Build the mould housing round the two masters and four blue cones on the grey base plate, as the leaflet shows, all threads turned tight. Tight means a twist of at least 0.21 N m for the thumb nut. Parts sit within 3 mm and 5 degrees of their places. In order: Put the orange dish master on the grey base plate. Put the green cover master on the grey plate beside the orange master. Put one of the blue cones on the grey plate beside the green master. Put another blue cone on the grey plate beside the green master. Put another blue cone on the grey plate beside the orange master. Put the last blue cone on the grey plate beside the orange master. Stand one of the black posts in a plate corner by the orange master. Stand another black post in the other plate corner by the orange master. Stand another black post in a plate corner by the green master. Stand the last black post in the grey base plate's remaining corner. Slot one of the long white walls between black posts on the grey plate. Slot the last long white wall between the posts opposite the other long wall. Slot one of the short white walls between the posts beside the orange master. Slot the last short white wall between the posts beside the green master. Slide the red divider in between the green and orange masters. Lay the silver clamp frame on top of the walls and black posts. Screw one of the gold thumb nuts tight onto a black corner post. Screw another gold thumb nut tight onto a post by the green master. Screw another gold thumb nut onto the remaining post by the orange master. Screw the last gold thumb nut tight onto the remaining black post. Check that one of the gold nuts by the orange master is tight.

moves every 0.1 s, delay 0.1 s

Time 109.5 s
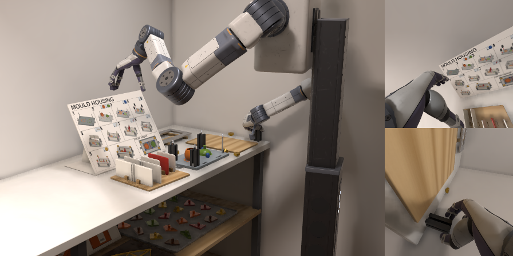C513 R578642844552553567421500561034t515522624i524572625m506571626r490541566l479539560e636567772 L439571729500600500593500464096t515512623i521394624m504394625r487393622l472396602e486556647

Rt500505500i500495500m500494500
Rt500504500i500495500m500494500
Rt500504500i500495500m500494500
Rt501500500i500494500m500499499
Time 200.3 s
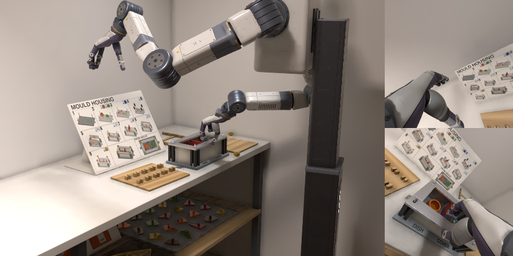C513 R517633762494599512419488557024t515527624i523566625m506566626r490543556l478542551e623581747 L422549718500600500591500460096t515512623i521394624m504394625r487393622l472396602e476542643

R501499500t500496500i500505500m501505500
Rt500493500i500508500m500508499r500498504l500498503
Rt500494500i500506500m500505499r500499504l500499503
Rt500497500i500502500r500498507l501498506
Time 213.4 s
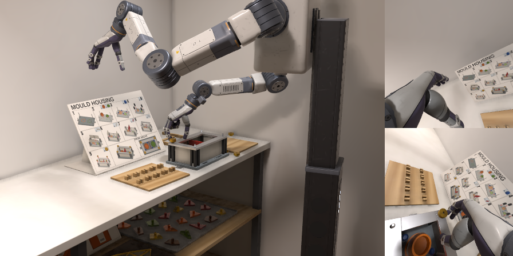C513 R486629765500600500401500483045t515518624i523581626m507576625r490541566l479540559e589571790 L422549718500600500591500460096t515512623i521394624m504394625r487393622l472396602e476541642

R517501486i500490499
R512501478i501493499
R506500474i501499500
R500501476i501503500
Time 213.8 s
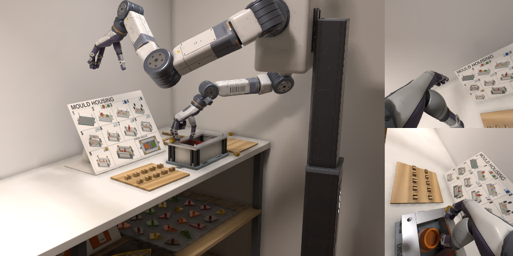C513 R491628759499600500401499484038t515518624i523570625m505572625r490541566l479540559e593573788 L423549718500600500591500460096t515512623i521394624m504394625r487393622l472396602e476541643

R493502477i501505501
R487503482m502508502
R482503493m502511503
R480502504i500501500m501512503
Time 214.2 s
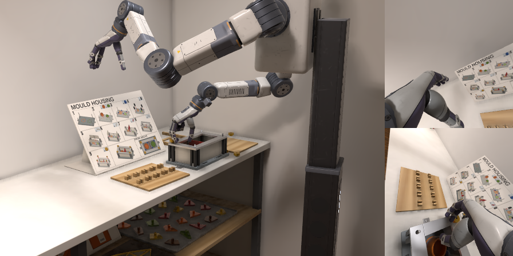C513 R487629752499600500401499483039t515518624i524575626m507570624r490541566l479540559e589575783 L423549718500600500591500460096t515512623i521394624m504394625r487393622l472396602e476541642

R483501514m500511502
R489500521
R496501523
R500500522m499496500
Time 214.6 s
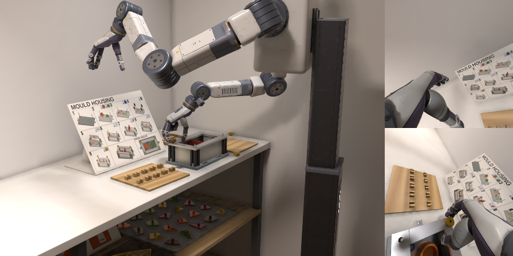C513 R482629758500600499402500483046t515518624i524578626m507581626r490541566l479540559e585573786 L422549718500600500591500460096t515512623i521394624m504394625r487393622l472396602e476541642

R507500518m499495499
R513500515i499494499m500495499
R518501506i499492499
R520501496i499490499
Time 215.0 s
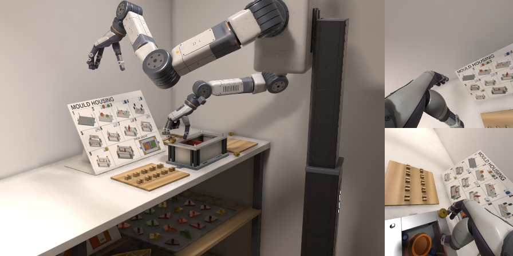C513 R486629765500600500401500483045t515518624i523581626m507576625r490541566l479540559e589571789 L422549718500600500591500460096t515512623i521394624m504394625r487393622l472396602e476541642

R517500485i500490499m500499500
R512500477i501493499
R505501474
R500501477i501502500
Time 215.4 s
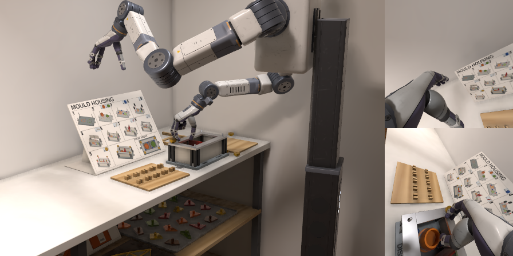C513 R491629759499600500401499484038t515518624i523570624m505572624r490541566l479540559e593573787 L423549718500600500591500460096t515512623i521394624m504394625r487393622l472396602e476541643

R494502477i501504501m501504501
R487503483i500505501m501509502
R481503493i500503501m501511503
R480502504m501512503
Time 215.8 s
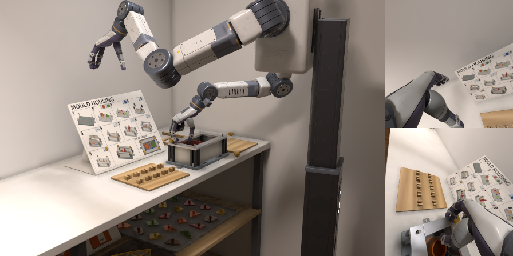C513 R487629752499600500401499483040t515518624i524575625m507571624r490541566l479540559e589575783 L423549717500600500591500460096t515512623i521394624m504394625r487393622l472396602e476541642

R484501514m500511503
R489500521
R495500523
R500500522m499496499
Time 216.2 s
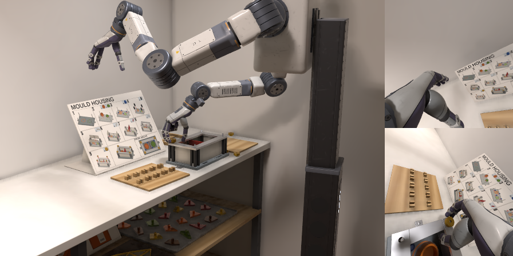C513 R482629758500600499402500483046t515518624i524577626m507581627r490541566l479540559e585574785 L422549718500600500591500460096t515512623i521394624m504394625r487393622l472396602e476541642

R507500518m500495499
R512500515i499495499m500495499
R511501509i499492499
Ri499491499
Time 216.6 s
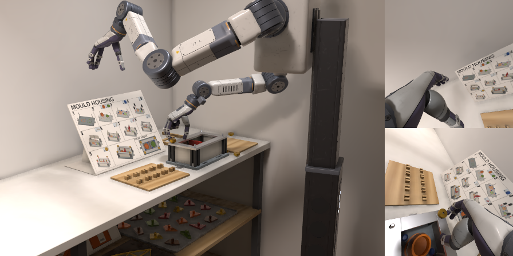C513 R485629765500600500401500483045t515518624i524579626m507576626r490541566l479540559e588571789 L422549718500600500591500460096t515512623i521394624m504394625r487393622l472396602e476541642

Ri500492499m500499500
hold
hold
hold
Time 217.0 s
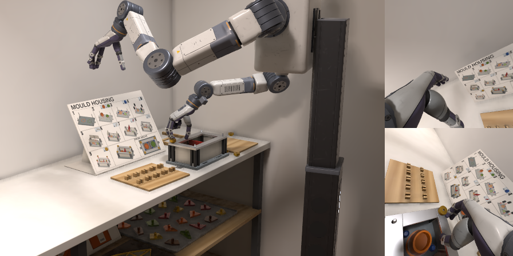C513 R485629765500600500401500483041t515518624i523572625m506575626r490541566l479540559e589571789 L422549718500600500591500460096t515512623i521394624m504394625r487393622l472396602e476541643

R501500498i501501500
R504500498i501502501
R506500497i501503501
R507500497
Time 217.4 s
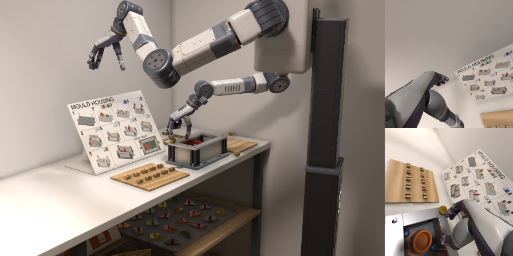C513 R486629765500600500401500483042t515518624i523574625m506575626r490541566l479540559e590571789 L422549718500600500591500460096t515512623i521394624m504394625r487393622l472396602e476541643

R507501496i501501500
R506501495
R506501494i502501500
R505501493
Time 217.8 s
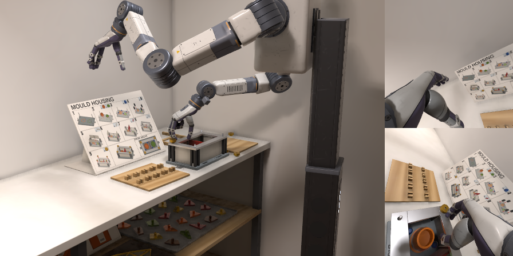C513 R489629764499600500401499483041t515518624i523574625m506575626r490541566l479540559e592571789 L422549718500600500591500460096t515512623i521394624m504394625r487393622l472396602e476541643

R505501493
R503501492i502503501
R502501492
R501501492i502505501
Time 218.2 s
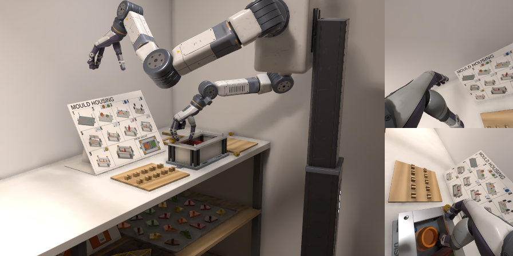C513 R490629762500600500401499483041t515518624i524572625m506575626r490541566l479540559e593572789 L422549718500600500591500460096t515512623i521394624m504394625r487393622l472396602e476541642

R501501493
R501501493i501506500
R501501492i501506500
R500501491i501506500
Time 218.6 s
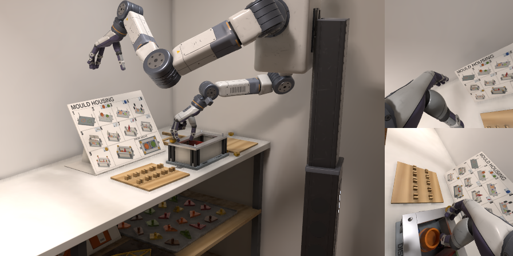C513 R491629760499600500401499483041t515518624i525575625m506574625r490541566l479540559e593572788 L422549718500600500591500460096t515512623i521394624m504394625r487393622l472396602e476541643

R500501490
R500501490i500504500m501504500
R500502490
R499502491i499497500m502507501
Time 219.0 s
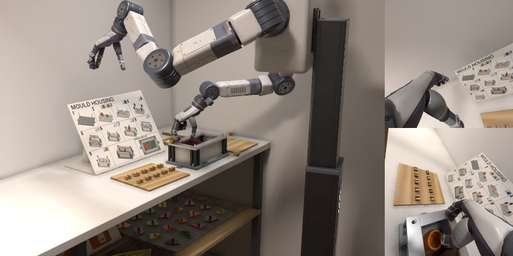C513 R491629757499600500401499483042t515518624i525579626m505570623r490541566l479540559e593573786 L422549718500600500591500460096t515512623i521394624m504394625r487393622l472396602e476541643

R499502491i499496500m502509502
R498502492m502510503
R496503493m501511503
R499500500500500500500m501511503
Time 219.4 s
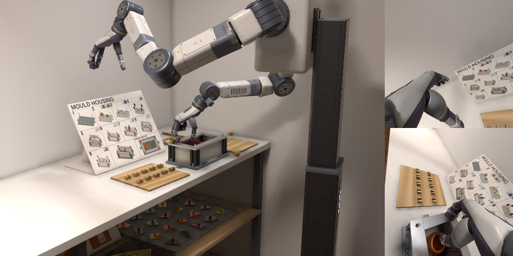C513 R491629754499600500401499483040t515518624i524576626m507571624r490541566l479540559e593574785 L423549718500600500591500460096t515512623i521394624m504394625r487393622l472396602e476541642

R500502502m501512503
Rm501512503
R498502502m500511502
Rm499511502
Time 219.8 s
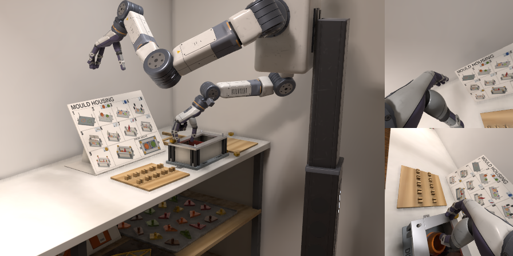C513 R492629755499600500401499483042t515518624i524576626m508574625r490541566l479540559e594574785 L423549718500600500591500460096t515512623i521394624m504394625r487393622l472396602e476541642

hold
Rm499511502
R500499501m499511502
R504492500500500500500t500501501i500498500m499507502
R500489500500494500500t500502500m499499500
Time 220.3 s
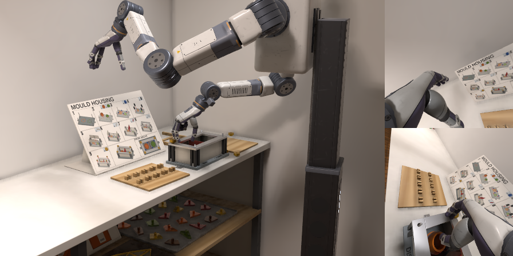C513 R492627754498600500401498483045t515518624i524575626m507581627r490541566l479540559e595574786 L422549718500600500591500460096t515512623i521394624m504394625r487393622l472396602e476541642

R491491502500485500500t500507499i499496499m500490497r500500499l500500499
R480496503500475499500t501512498i499494499m500487497r500500497l500500497
R473499505501467499500t501512498i499494499m500490498l501500497
R472501506500468499500t500499500i500500501m500500501r500500501l500500501
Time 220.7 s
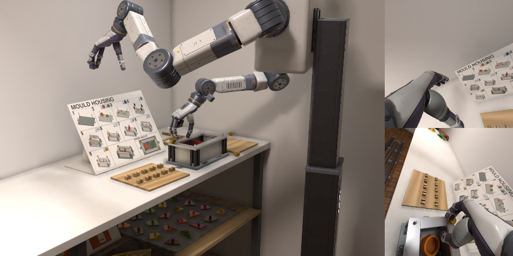C513 R486625755499600500412500452026t516528623i523569625m506569624r490541563l479540557e583567794 L422549718500600500591500460096t515512623i521394624m504394625r487393622l472396602e476541643

R477503506500473500500t499494502l500500502
R485507503500482500500m500503501
R494512501500492500500t500496501m500501500r500500501l500500501
R499511500500498500500t500499500
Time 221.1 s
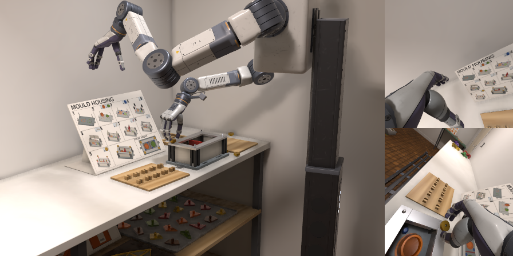C513 R479628757500600500428500431034t515523625i523571626m506571626r490541565l478539559e572564795 L422549718500600500591500460096t515512623i521394624m504394625r487393622l472396602e476541643

R501506500
hold
hold
hold
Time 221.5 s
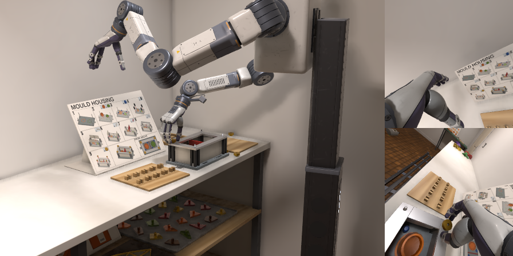C513 R479630757500600500428500430034t515522625i523571626m506571625r490540566l478539559e572564794 L422549718500600500591500460096t515512623i521394624m504394625r487393622l472396602e476541643

hold
R500499499t500506500i500493500m500495500
hold
Ri500493500m500495500
Rt500505500i500493500m500495500
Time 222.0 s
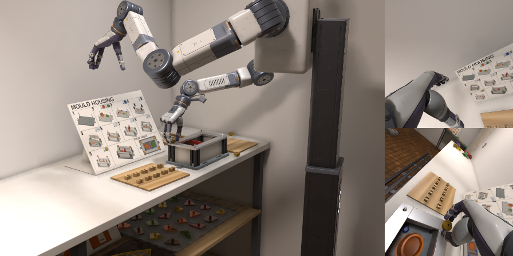C513 R479629757500600500428500430024t515527625i523565626m506567625r490540566l478539559e572564794 L422549718500600500591500460096t515512623i521394624m504394625r487393622l472396602e476541643

Rt500500499i500493500m500495500
Ri500498500m500495500
Rt500506499i500496499m500498499
Rt501513497i499494497m500497498r500500498l501500498
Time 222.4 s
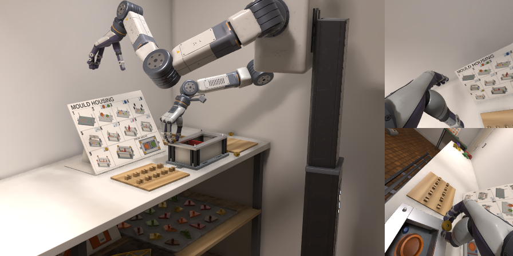C513 R479629756500600500428500430022t515526624i524562626m506564626r490540566l478539559e572564794 L422549718500600500591500460096t515512623i521394624m504394625r487393622l472396602e476541642

Rt501517496i499492497m500496497r500500497
Rm500495497l501500497
R500500500500502500500t501515496i499491497m500493497r500500497
R500500500500512500500r500500497l501500498
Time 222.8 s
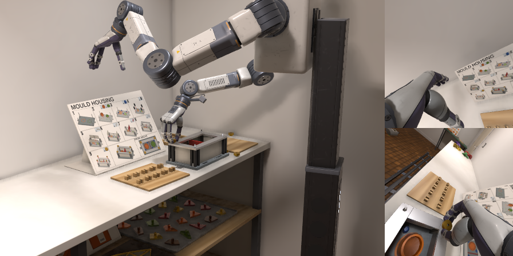C513 R479630757500600500427500431019t515529624i524562626m507564625r490540563l479539556e572564794 L422549718500600500591500460096t515512623i521394624m504394625r487393622l472396602e476541643

R500500500500523500500t501516496l500500498
R500500500500529500500r500500497l500500498
R500500501500531500500m499492497l500500498
R499500501500531501500t504516496m499491497r500501497l500501498e517521476
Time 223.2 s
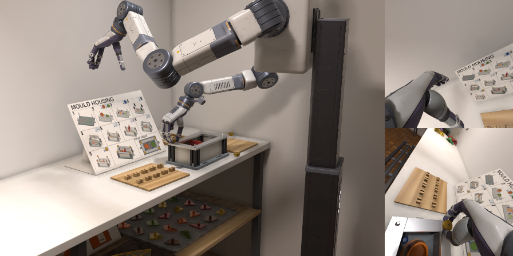C513 R479630756500600500407500462018t513530624i525561625m507565625r490540559l479540554e578569791 L422549718500600500591500460096t515512623i521394624m504394625r487393622l472396602e476541642

R499500501500531501500
R500500501500531500500t506516496r500501498l500501498
R500500501501530500500
R500500502501530500500
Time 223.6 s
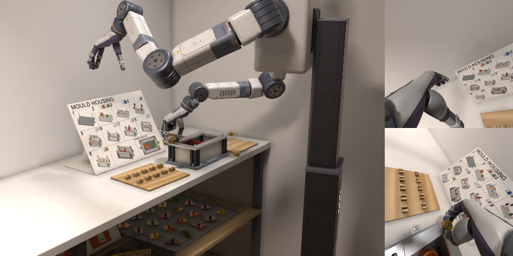C513 R479630756500600500400500505018t513530624i525561625m507566625r490541557l478541552e583578778 L422549718500600500591500460096t515512623i521394624m504394625r487393622l472396602e476541642

R500500502501530500500i497492497m499490496r499501499l500501499
R500500502500523500500
R501500501500493500500
R501500501t507515495i498492498m499489496r500501499
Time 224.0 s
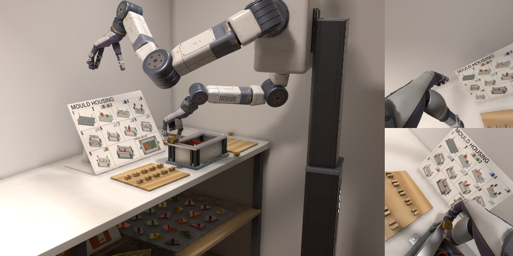C513 R479629756500600499404500528018t514530624i524560625m507566625r490542556l478542551e584582769 L422549717500600500591500460096t515512623i521394624m504394625r487393622l472396602e476541643

R501500502
hold
hold
R501500502501506500500t503518494i498489496m499488495
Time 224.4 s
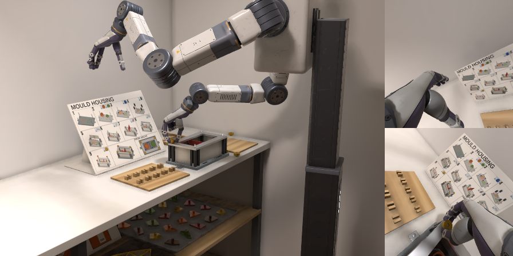C513 R479629756500600499402500521018t516530624i524561626m507565625r490543556l478542551e584581772 L422549718500600500591500460096t515512623i521394624m504394625r487393622l472396602e476541643

R501500503501513499500t504529489i497484494m499484493r500500501
R501500503501517499500t505532487i497483493m499482492
R502500503501518500500t506532486r500501500
R502500503501517500500
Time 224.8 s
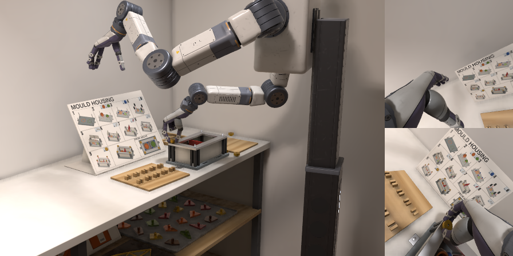C513 R479629756500600500409500541017t514531624i524560625m507565625r490543556l478542551e583583764 L422549717500600500591500460096t515512623i521394624m504394625r487393622l472396602e476541642

R502500503500517499500m498481491e495504483
R502500503500518499500e492502490
R502500503501517500500e491500496
R502500503501511500500
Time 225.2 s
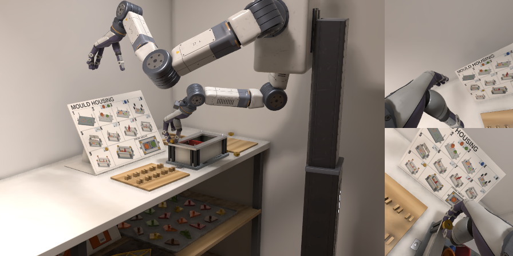C513 R479630756500600500421500562016t513531624i525560625m505565625r490543556l478542551e581585759 L422549718500600500591500460096t515512623i521394624m504394625r487393622l472396602e476541643

hold
Rt510531486i495483493
hold
R502500504500501499500
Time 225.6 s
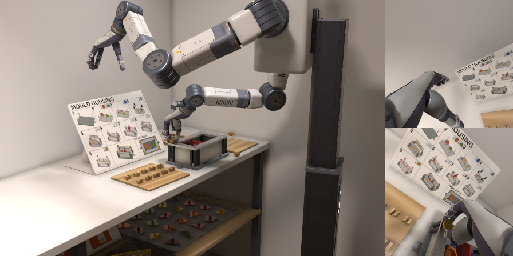C513 R479630756499600500424500565016t512531624i525560625m504565625r490543556l478542551e580585758 L422549717500600500591500460096t515512623i521394624m504394625r487393622l472396602e476541643

R502500504500506499500e495498504
R503500504501512499500t511531486e491497505
R503500504501516499500e489497504
R503500504500516499500e489498503
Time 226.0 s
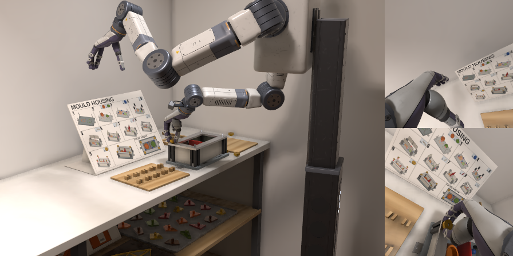C513 R479629756500600500433500574016t512531624i525560625m504565625r490543556l478542551e577584759 L422549717500600500591500460096t515512623i521394624m504394625r487393622l472396602e476541642

R503500504500510499500e493498502
Rt513531486m501481491e497499502
hold
hold
